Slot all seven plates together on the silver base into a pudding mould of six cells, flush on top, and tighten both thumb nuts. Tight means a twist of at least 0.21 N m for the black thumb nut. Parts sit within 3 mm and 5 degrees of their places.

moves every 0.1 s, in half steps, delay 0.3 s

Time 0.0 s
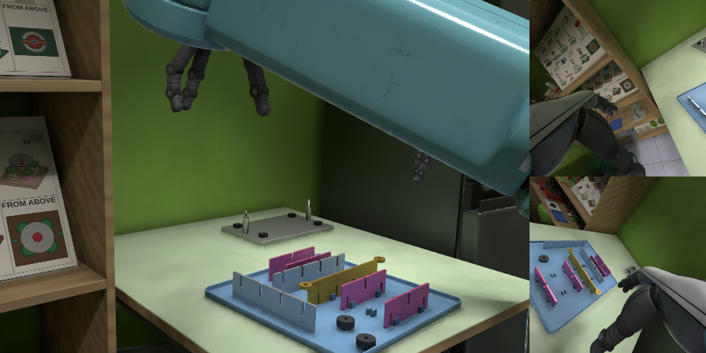C511 R586551497500600500413500550096t515488623i521606624m504606625e658551470 L487515420500600500587500450096t515512623i521394624m504394625e490488340

hold
B499499503
B497495510
B495489520
B493483530
B491479539
B489474547
B487470555
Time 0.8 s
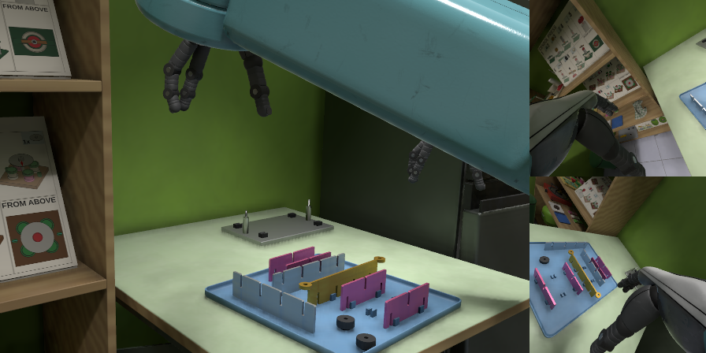C511 R583551498500600500411500546096t515488623i521606624m504606625e657551473 L487515417500600500589500454096t515512623i521394624m504394625e492488338

B486467562
B485464567
B485461572
B484459575
B484458576
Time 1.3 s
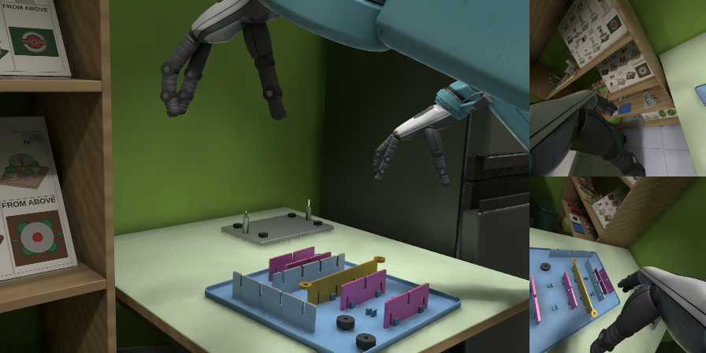C511 R567551502500600500404500526096t515488623i521606624m504606625e645551492 L490515403500600500596500473096t515512623i521394624m504394625e510488327

B483458577
B483459577
B484460575
B485461571
B486464566
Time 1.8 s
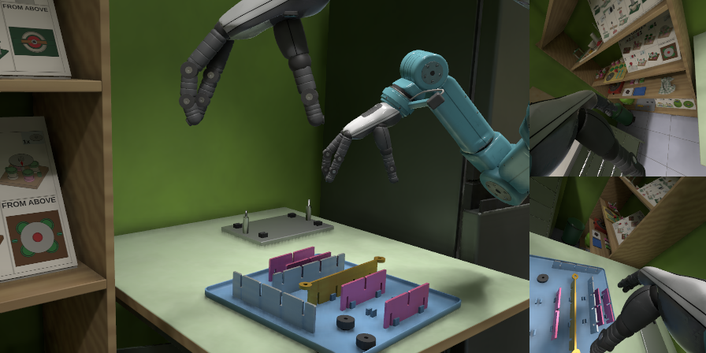C511 R543551501500600500400500497096t515488623i521606624m504606625e621551514 L499515384500600500600500503096t515512623i521394624m504394625e540488317

B487467561
B488471554
B489475547
B491480538
B493485529
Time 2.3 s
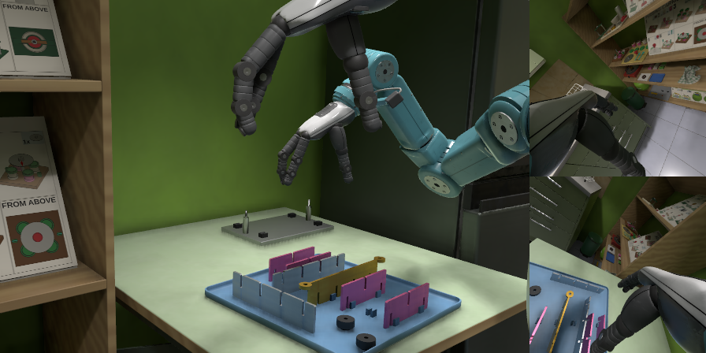C511 R525551495500600500404500473096t515488623i521606624m504606625e595551528 L510515371500600500596500527096t515512623i521394624m504394625e569488316

B495490519
B497495510
hold
hold
hold
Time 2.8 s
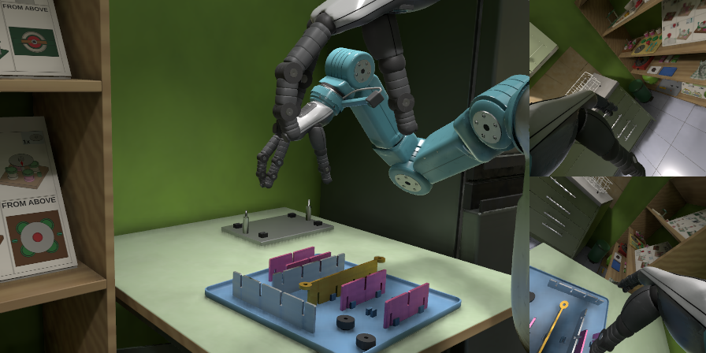C511 R516551490500600500408500460096t515488623i521606624m504606625e580551532 L517515365500600500592500540096t515512623i521394624m504394625e584488319

hold
hold
R500506500e497510497 L499506498e491520500
R497522499e489532490 L497522499e475556498
R497538497e485554485 L495542498e464586498
R497550499501500497500e486564482 L495554498501500497500e461598500
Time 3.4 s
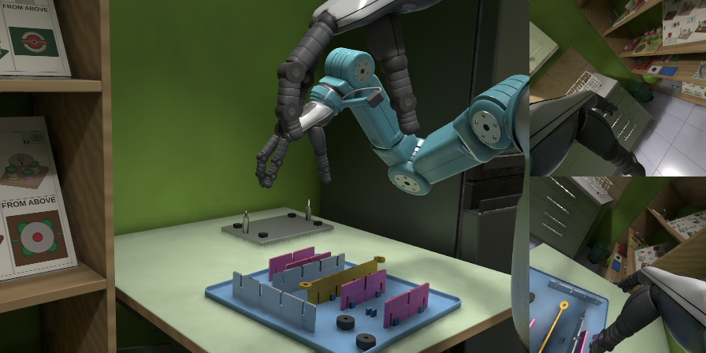C511 R515551490500600500408500460096t515488623i521606624m504606625e580551532 L518515364500600500592500540096t515512623i521394624m504394625e584488319

R500554500e490566482 L499556498e463596501
R500548500500500500500e493562484 L503548501e467586504
R500540500e492556486 L503540501498500501500e471572504
R503530501e487546490 L503528501e479546502
Re487530495 L503512503e489520500
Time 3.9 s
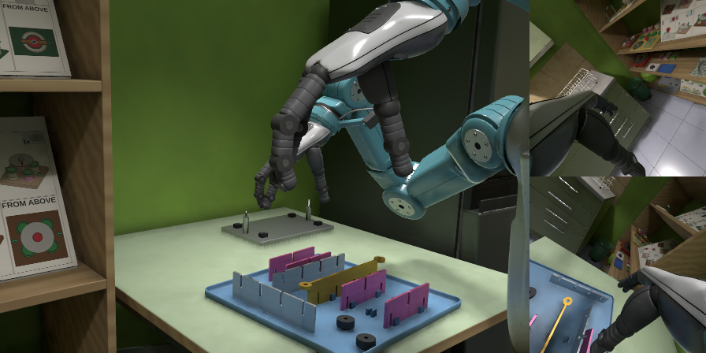C511 R515562490501600501408501460096t515488623i521606624m504606625e577565528 L517526364501600501592499540096t515512623i521394624m504394625e576509319

R503502501500500500500 L503498503
hold
R500500500500500500500 L500502500500500500500
hold
Rt500502501i500498501m500498500
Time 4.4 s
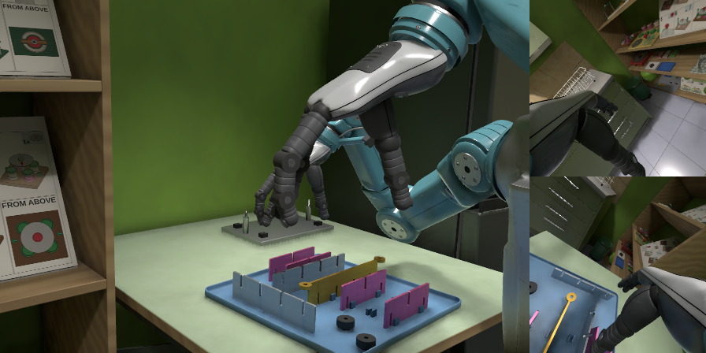C511 R515568490500600500408500460096t515488623i521606624m504606625e574574526 L518532364500600500592500540096t515512623i521394624m504394625e571520319

R496506491498496501500t500507501i500493501m500492500e507496506
R490514478499490503500t500511501i500489501m500488500e511490510
R482526458499482503500t500512500i500487500m500488500e506490508 L500500500
R474534440497474503500t500512500i500489500m500488500
R470542430495470504500t500512500i500489500m500488500
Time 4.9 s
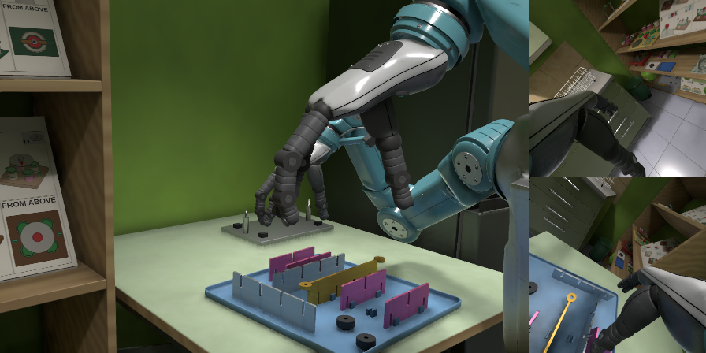C511 R515568489500600500409500459096t515491624i521602625m504604625e575574526 L518532364500600500592500540096t515512623i521394624m504394625e571520319

R469546429496468506500t500514500i500488500m500488500
R474548441496474506500t500513500i500489500m500488500
R482548460497482503500t500511500i500488500m500488500
R490538478496490502500t500509500i500488500m500488500
R496526491498496501500t500509500i500487500m500488500
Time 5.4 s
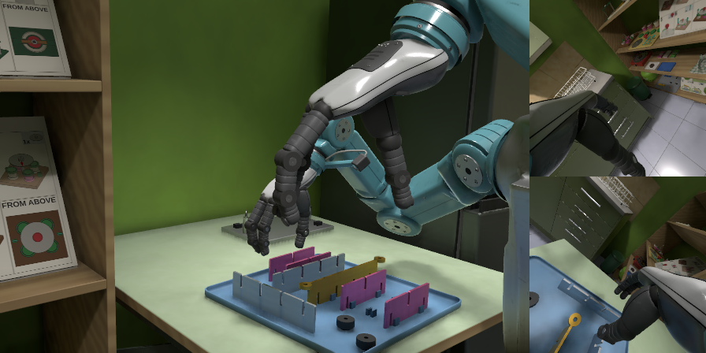C511 R508577474497600498421496439058t515510624i521583626m504584625e573572527 L518532364500600500592500540096t515512623i521394624m504394625e571520319

R499514498t500509500i500494500m500495500
R500506500t500505500i500495500m500495500
Rt500503500m500497500
Rm500499500
Rm500499500
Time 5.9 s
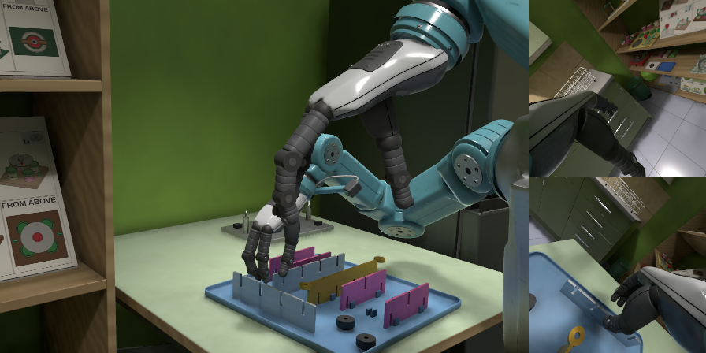C511 R505586468496600496427494432026t515525624i521565626m504567625e573574526 L518532364500600500592500540096t515512623i521394624m504394625e571520319

R500508500t500503499i500498499m500498499
R500516500t501509498i500494498m500496499
R500528500t500502500i500501500m500499500
R500536500
R500532500
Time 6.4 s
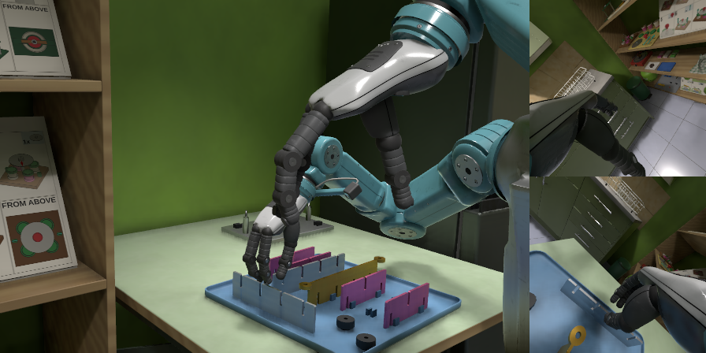C511 R505587468496600496427494432018t515529624i521562625m504563625e574574526 L518532364500600500592500540096t515512623i521394624m504394625e571520319

R500524500i500501500m500501500
R500514500
hold
hold
Rt500502500i500499500m500498500
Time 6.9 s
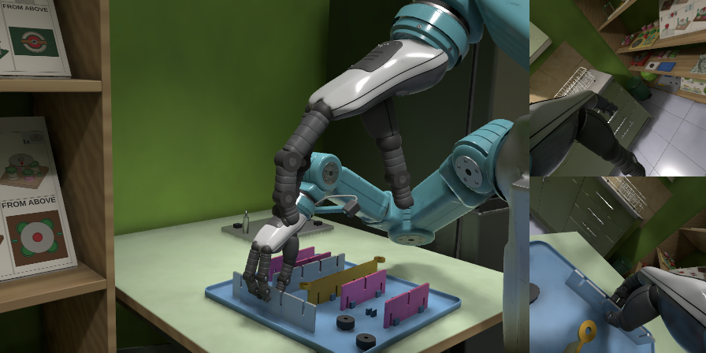C511 R505595468496600496427494432017t515531624i521563625m504563625e577577525 L518532364500600500592500540096t515512623i521394624m504394625e571520319

Rt500505500i500496500m500495500
hold
Rt500504500i500496500m500495500
Rt500504500i500496500m500495500
Rt500504500i500496500m500495500
Rt500504500i500495500m500495500
Ri500495500m500498500
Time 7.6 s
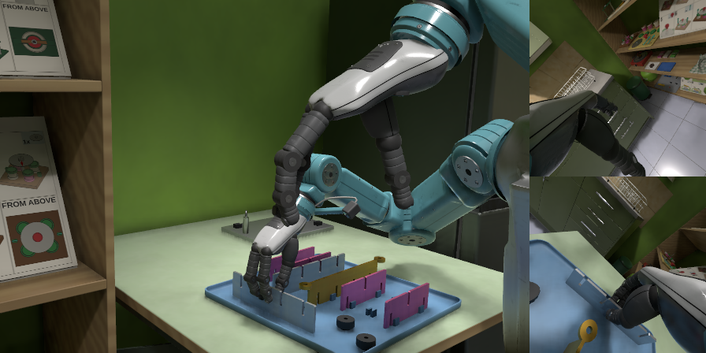C511 R505595468496600496427494432008t515535624i521559625m504558625e577577525 L518532364500600500592500540096t515512623i521394624m504394625e571520319

Rt500499500i500495500m500500499
Rt500504499i500499499m500498499
Rt501511496i499496497m500496498
Rt501517494i499493496m500494498
Rt501517493i499491496
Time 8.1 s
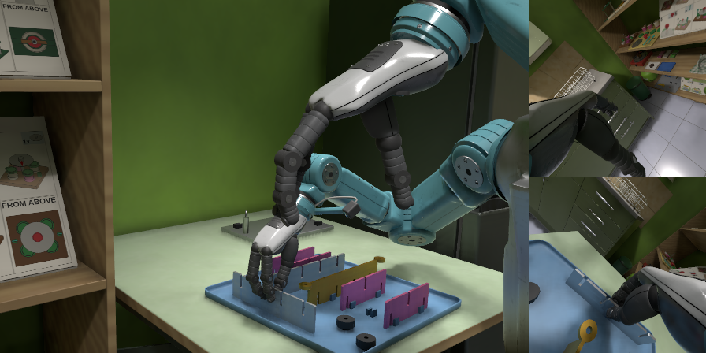C511 R505595468496600496427494432001t515538625i521554626m504554626e577577525 L518532364500600500592500540096t515512623i521394624m504394625e571520319

R500490500t501515494
R502476499m501494497
R500454500
R500436500
R500428504
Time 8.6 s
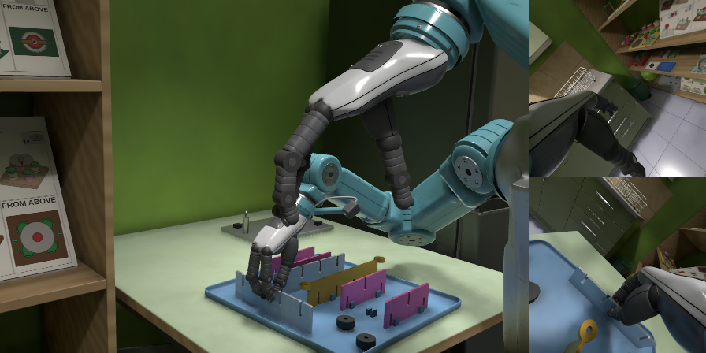C511 R505594468496600496427494432000t516540624i521554625m504553625e577577525 L518532364500600500592500540096t515512623i521394624m504394625e571520319

R500430511500504500500
R500446535500512500500
R499466562500522500500
R498484586500530500500
R496494600500534500500
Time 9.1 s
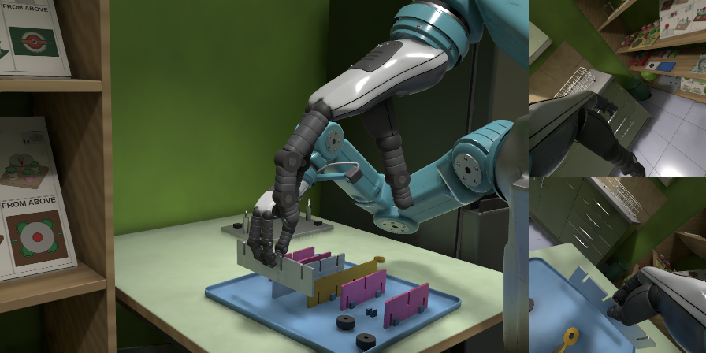C511 R505579469496600496426494433000t516540624i521554625m504553625e570570527 L518532364500600500592500540096t515512623i521394624m504394625e571520319

R496500606500534500500
R497502608502536499500
R497502608502538499500
R497500608502536499500
R497500608502536499500
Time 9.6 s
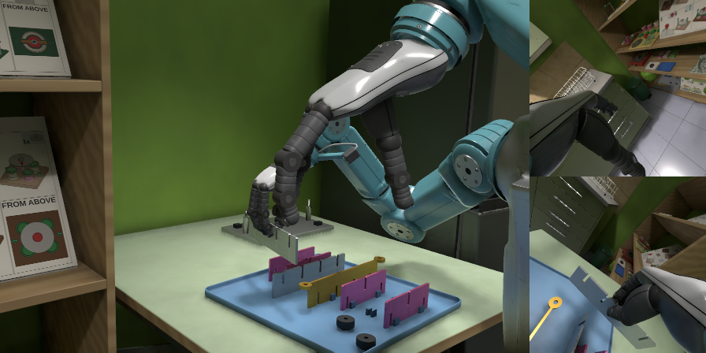C511 R505574492494600496411493455000t516540624i521554625m504553625e577575526 L518532364500600500592500540096t515512623i521394624m504394625e571520319

R497502608502536499500
R497500608503536501500
R497500608503538501500
R494500607502538499500
R494500607502536499500
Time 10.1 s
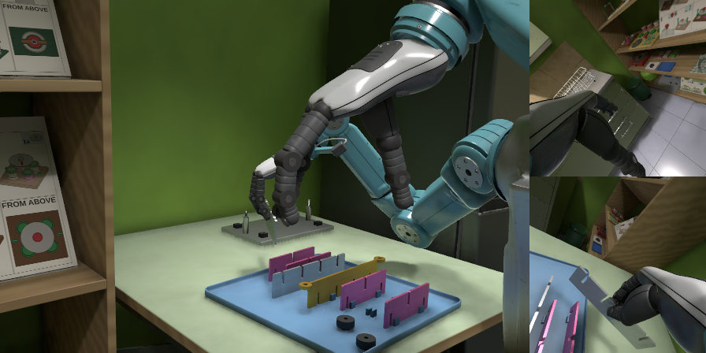C511 R505574520494600498401494486000t516540624i521554625m504553625e582577526 L518532364500600500592500540096t515512623i521394624m504394625e571520319

R497500608503536501500
R497500608503538501500
R495500609502538499500
R495500609502536499500
R495498609504536500500
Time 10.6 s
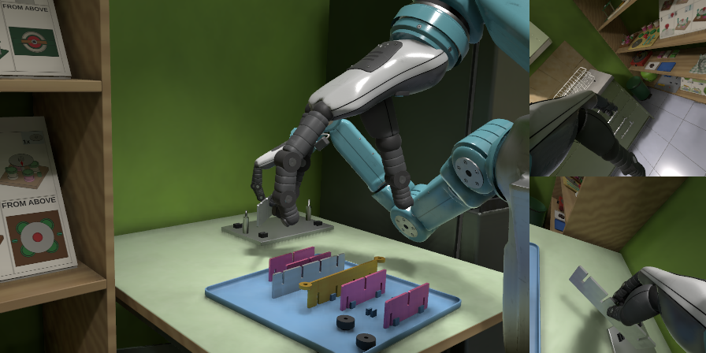C511 R504574546494600500402494516000t516540624i521554625m504553625e582574528 L518532364500600500592500540096t515512623i521394624m504394625e571520319

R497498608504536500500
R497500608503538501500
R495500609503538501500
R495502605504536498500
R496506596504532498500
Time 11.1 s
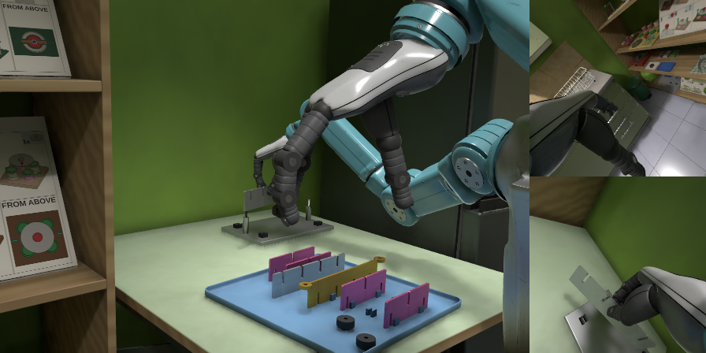C511 R504574578495600502414494551000t516540624i521554625m504553625e577566531 L518532364500600500592500540096t515512623i521394624m504394625e571520319

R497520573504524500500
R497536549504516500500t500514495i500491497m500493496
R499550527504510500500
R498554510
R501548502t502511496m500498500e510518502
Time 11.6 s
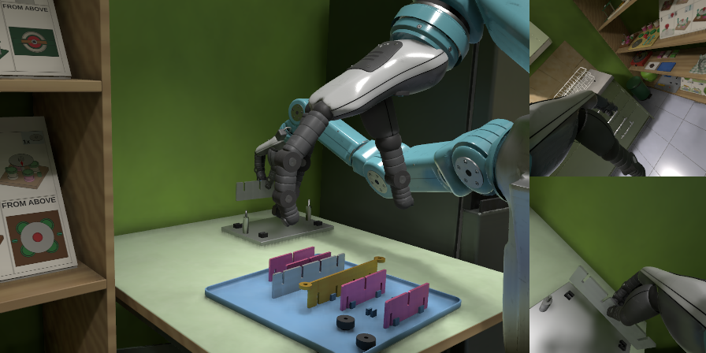C511 R503575602495600503431495572000t516540624i521554625m504553625e567552533 L518532364500600500592500540096t515512623i521394624m504394625e571520319

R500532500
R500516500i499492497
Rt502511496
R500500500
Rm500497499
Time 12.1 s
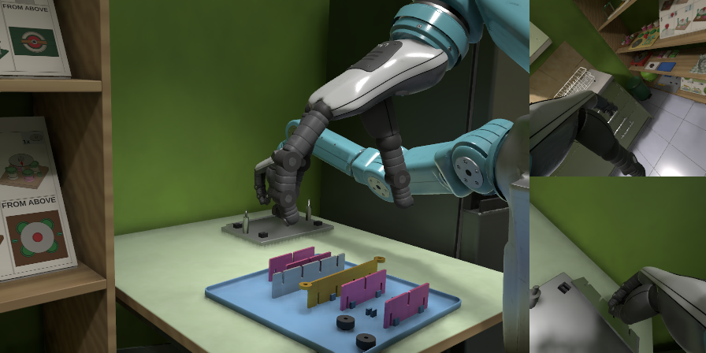C511 R503588606496600505436493576000t515544623i521552625m504550624e568555533 L518532364500600500592500540096t515512623i521394624m504394625e571520319

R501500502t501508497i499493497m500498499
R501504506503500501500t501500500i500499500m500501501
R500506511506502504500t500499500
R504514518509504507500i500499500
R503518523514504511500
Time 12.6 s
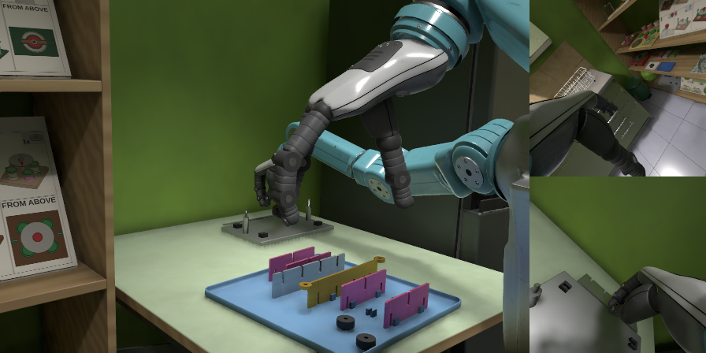C511 R503588606495600505436493576000t515544623i521552625m504549624e568555533 L518532364500600500592500540096t515512623i521394624m504394625e571520319

R504520524515506513500
R505520526514506511500
R503520527516506511500t500502500i500498499
R505520526516506511500
R502516521513504510500
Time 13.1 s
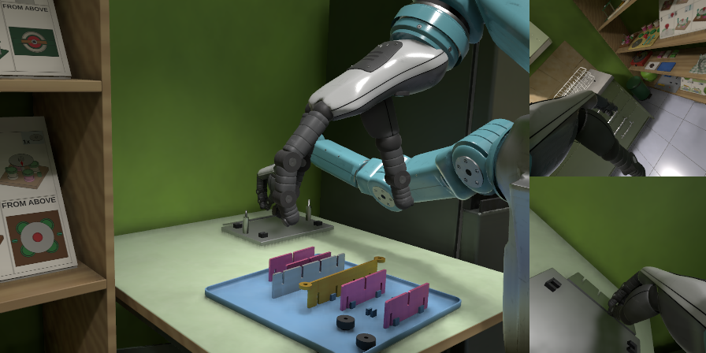C511 R504592612488598515439481577000t515542623i521553625m504550625e570560532 L518532364500600500592500540096t515512623i521394624m504394625e571520319

R502512514509504507500
R501508508504502505500t501502499
hold
hold
Rm500499500
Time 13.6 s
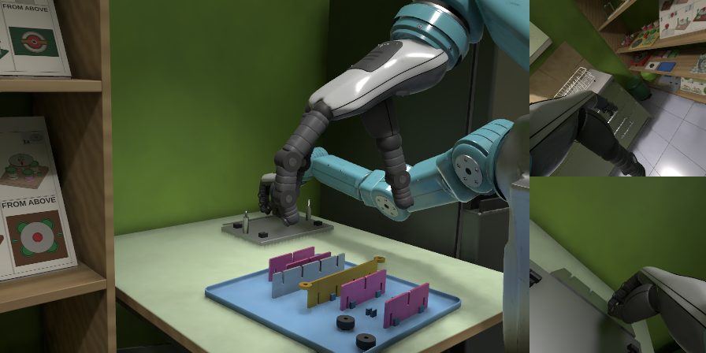C511 R504596618481594527445467577000t515542624i521553625m504550625e572565531 L518532364500600500592500540096t515512623i521394624m504394625e571520319

hold
R500502500
R500508500502500499500
R500510500
R500510500t500502500
R500514500501502502500t501506498i499495498m500498498
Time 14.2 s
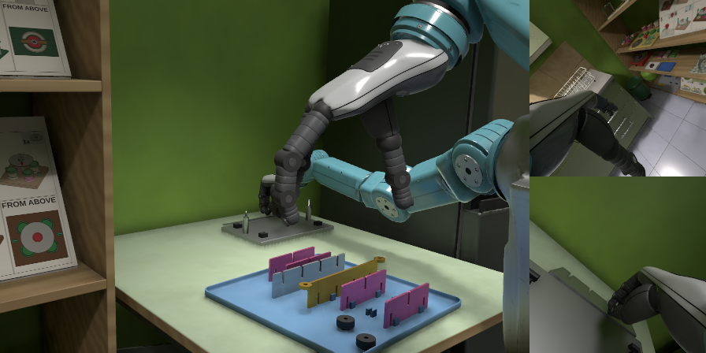C511 R504597618480594527446466577000t515542624i521553625m504550625e572565530 L518532364500600500592500540096t515512623i521394624m504394625e571520319

R500500500500500500500t501512496i499491497m501497498
Rt502512495i499490496m501496497
Ri499490496
Rm500496498
R500500500t501511495i499491496
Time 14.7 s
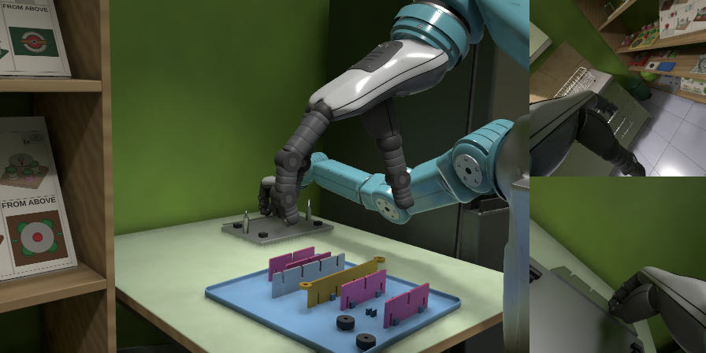C511 R504598618480594528446465576000t515545623i521553625m504550625e572566530 L518532364500600500592500540096t515512623i521394624m504394625e571520319

Rt501510495i499492497m500497499
Rt501508496i500493497
Rt500500499i500499499m499500500
R500502500t500498500i500501500m500501500
hold
R502504499
Rt500502500i500498500m500499500
Rt500503499i500496499
R498502496t500508497i499492497m500497499
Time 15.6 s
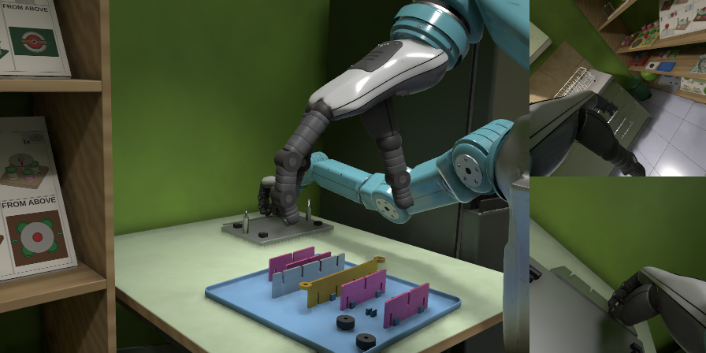C511 R504598618480594528446465576000t515543622i522554625m504550624e572565530 L518532364500600500592500540096t515512623i521394624m504394625e571520319

R497504493t501510496i499491496m500496498
R494502487t500505498i499495498m500497499
R494500485t500497501i499500500m501500500
R494502487i499501500m501500500
R496502486
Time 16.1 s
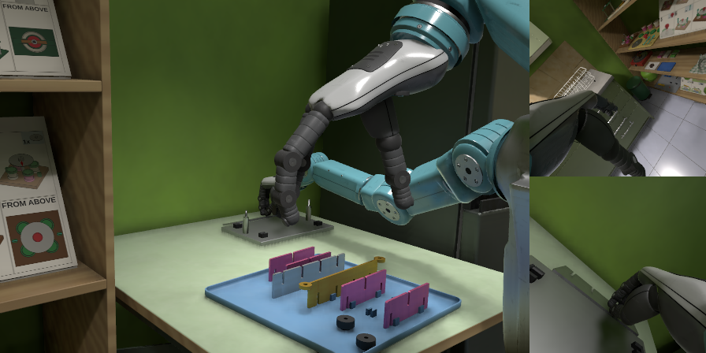C511 R504598618481594529445465576000t514545622i522552625m504550625e572566530 L518532364500600500592500540096t515512623i521394624m504394625e571520319

R494500485i500499500
R494502487
R494502487
R494502487t499500500
R494500487
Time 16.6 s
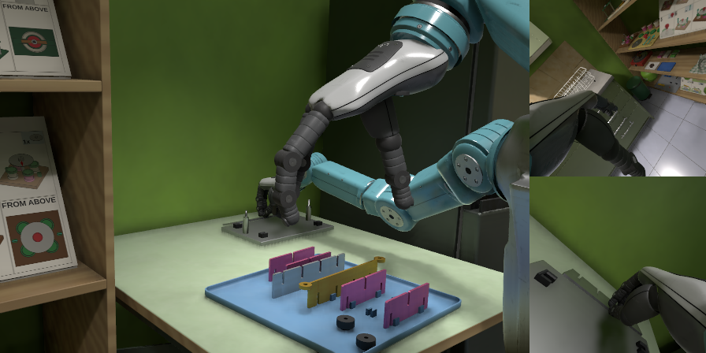C511 R503598614480594529446465576000t515543622i521554625m505551625e574569529 L518532364500600500592500540096t515512623i521394624m504394625e571520319

R494502485
R499502487i500498499
R504502489
R508502492t499501500
R508504492t500504499i499496499m500498499
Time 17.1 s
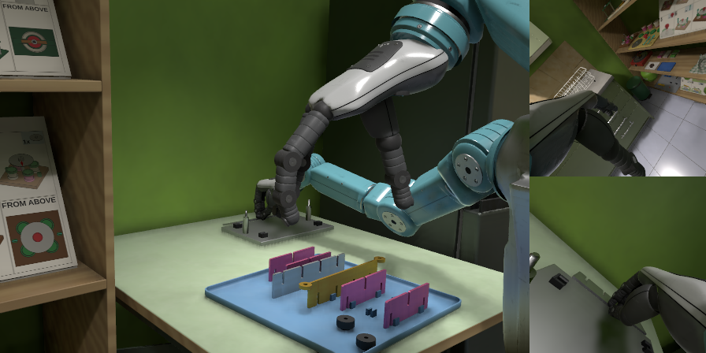C511 R501598610480594529446465576000t514543623i522553626m505550625e575572528 L518532364500600500592500540096t515512623i521394624m504394625e571520319

R507504491t499500501i499498500m499500500
R509502490t499500500i499498499
R509502492t500505498i499494497m500497498
R508504492t500507497i499493497
R504504494t499498501i500498500m501499500
